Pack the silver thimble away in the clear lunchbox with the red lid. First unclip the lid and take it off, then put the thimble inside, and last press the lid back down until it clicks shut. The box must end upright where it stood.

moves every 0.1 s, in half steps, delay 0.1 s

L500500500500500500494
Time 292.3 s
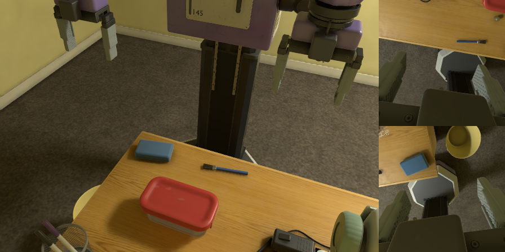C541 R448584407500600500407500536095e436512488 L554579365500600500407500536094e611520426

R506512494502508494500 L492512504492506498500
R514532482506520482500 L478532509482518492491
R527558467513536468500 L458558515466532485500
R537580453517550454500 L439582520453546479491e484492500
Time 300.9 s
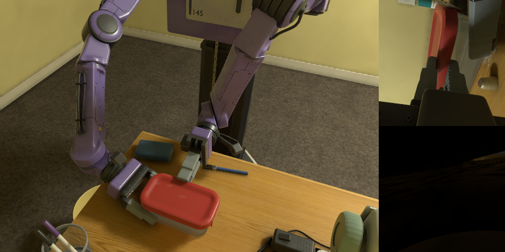C541 R490658359584534457545500589079e443593453 L500645367463521410508598520017e547554412

L498476496
L500484498
hold
hold
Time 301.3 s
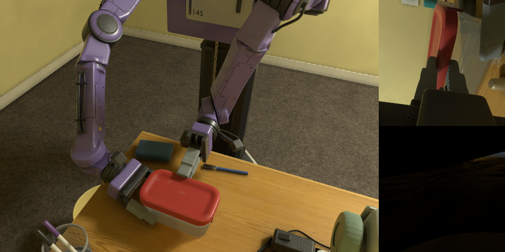C541 R490658359584534457545500589079e443593453 L500641367463521410508598519017e548550413

hold
R500500500500500500516
hold
hold
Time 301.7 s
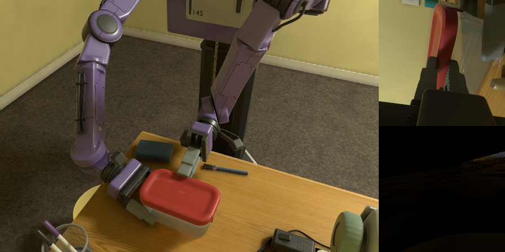C541 R490658359584534457545500589079e443593453 L500641367463521410508598520017e548550413

hold
R498498502 L502498502
R486496508 L512490504
R470486515 L528482509
R455458525 L558474515500494500500
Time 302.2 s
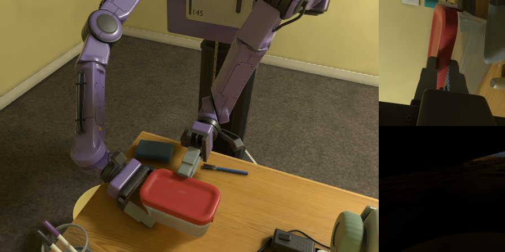C541 R490658359584534457545500589095e442592453 L500641367463521410508598520017e548550413

R451422529500496504500 L583472524498488500500
R467386529496486514500 L609478531498480500500e546478483
R491364526489474528500 L625484533498474500500e553490477
R515360522485460542500 L633492535500470500500e553498475
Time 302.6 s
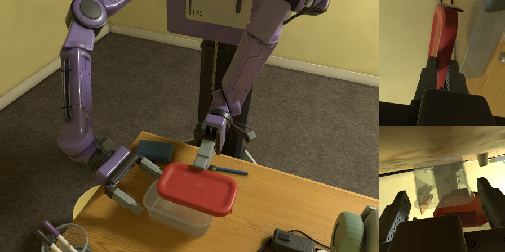C541 R483649363584535458544501590095e432582455 L511637370467521408507598520017e553545412

R531368521481452552490 L637496535500468500500
R537398521481446558500 L637496537500466500500
R537432521478442561490 L633496535498468500500
R537464521478440563500 L611498531498472500500
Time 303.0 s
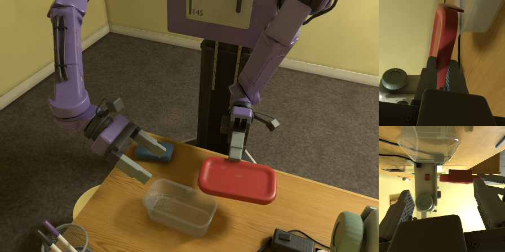C541 R486628367581552473521518596085e432559455 L532636376482521404504598521017e561545408

R536484519476438565490 L583500522498478500500
R534496517476440565500 L552500513
R532504515476440565490
R532510515476440563500
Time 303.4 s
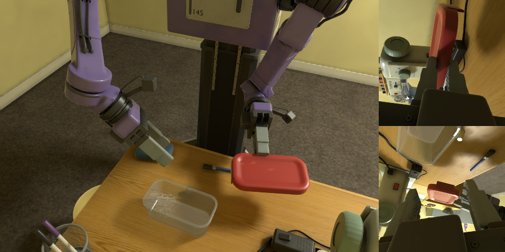C541 R491624369567573488485530594065e445548452 L546635379494521402501598521016e565546406

R530514515476440563492
R530522513476440563500
R530536511476442565500
R530564511476442565500e586502490
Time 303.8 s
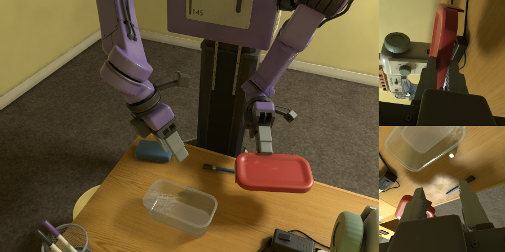C541 R496625372541591495446529579047e459542450 L548635380496521402501598521016e566546406

R528592509478444563500e574528486
R526616505479448555500e557554479
R524628503483454548497e547572477
R516614500487470532500e522572481
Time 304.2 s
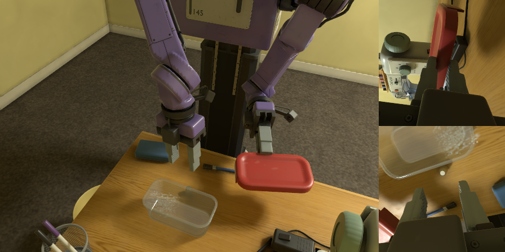C541 R501638373505599490414510551047e471544448 L548635380496521402501598521016e566546406

R510586498e504564484
R502550498496494506500
R500526500
R498508500
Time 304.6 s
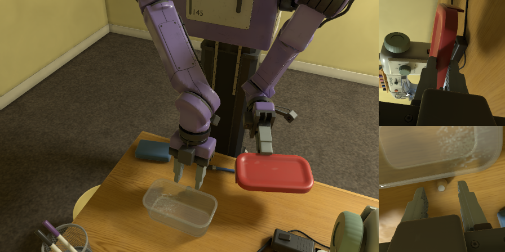C541 R503653373493599485408500538044e474555445 L548635380496521402501598521016e566546406

hold
hold
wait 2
R500500500
hold
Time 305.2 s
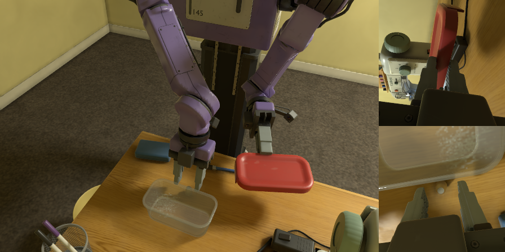C541 R503654373493598484408500538044e474555445 L548635380496521402501598521016e566546406

hold
R500510500
R500518498e494518498
R498528498e490528496
R498530498e490532494
R498530498e492530496
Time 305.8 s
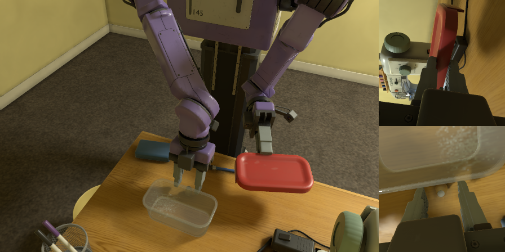C541 R503657373493598484408500538044e474558445 L548635380496521402501598521016e566546406

R500524498e496526496
Re494518498
R500508500500500500460
R500502500500500500460
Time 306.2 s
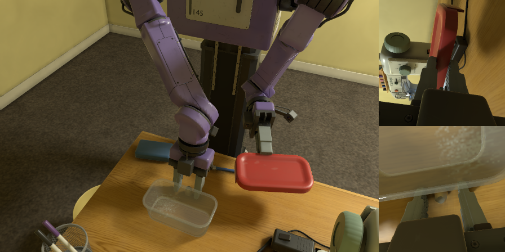C541 R503661373493599484407500538043e473562444 L548635380496521402501598521016e566546406

R500500500500500500471
hold
R500496500
R500480500
R498456500e482474504
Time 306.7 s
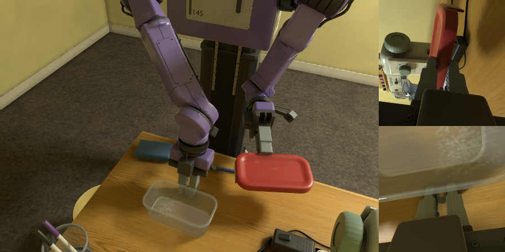C541 R503661373493599484407500538017e472563444 L548635380496521402501598521016e566546406

R496420496e474454507
R492388492e472440511
R483366478e478436513
R473366465e482452512
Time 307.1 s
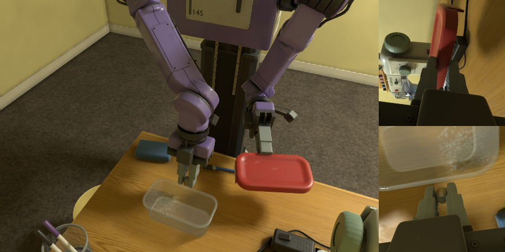C541 R502651372493598484407500538017e469557445 L548635380496521402501598521016e566546406

R453418441
R442484427
R448542435
R465564455
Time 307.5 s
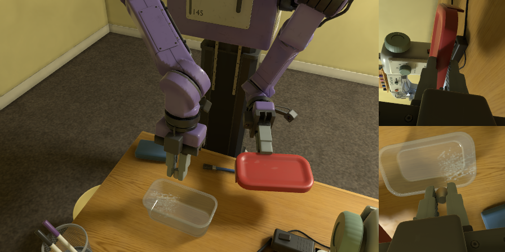C541 R495636363493599485408500538017e467554445 L548635380496521402501598520016e566546406

R485552480
hold
hold
hold
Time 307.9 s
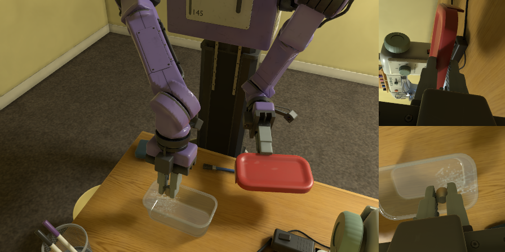C541 R492644359493599484407500538017e470565444 L548635380496521402501598521016e566546406

hold
hold
hold
R500518500
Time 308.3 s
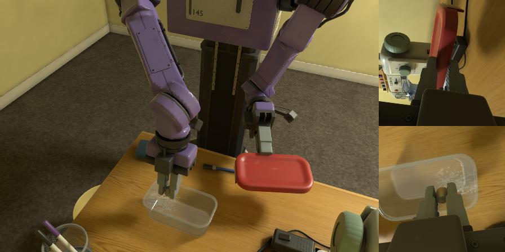C541 R492644359493599484407500538017e470565444 L548635380496521402501598521016e566546406

R500538500
R500562500
R500572500
R500566500
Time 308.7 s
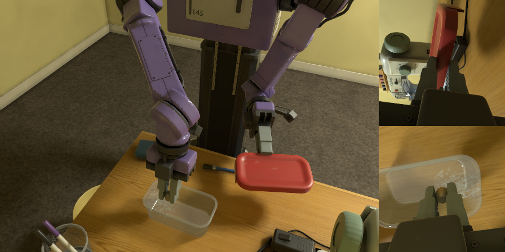C541 R492650359493599484408500538017e471569444 L548635380496521402501598521016e566546406

R500554500
R498538500
R500526500
R500516500
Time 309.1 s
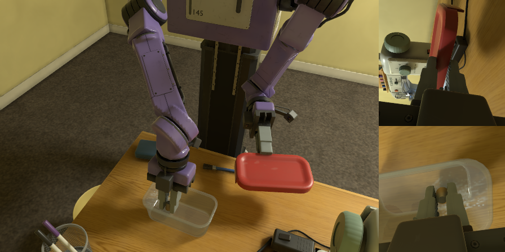C541 R492659359493599484407500538017e474576444 L548635380496521402501598521016e566546406

R500508500500500500511
hold
R500500500
hold
